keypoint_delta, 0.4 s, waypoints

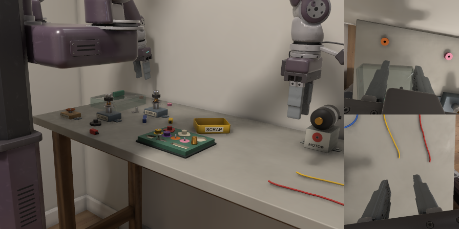R 294 197 760, 0 100 0, -65 0 -76, 40. L -121 239 1482, 13 98 14, 76 -1 -65, 42. Base. Camera 356, 1 27 96, 100 -2 0

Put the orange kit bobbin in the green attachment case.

R500500500499499500499500500 L483540550499500503499499503 B500500500
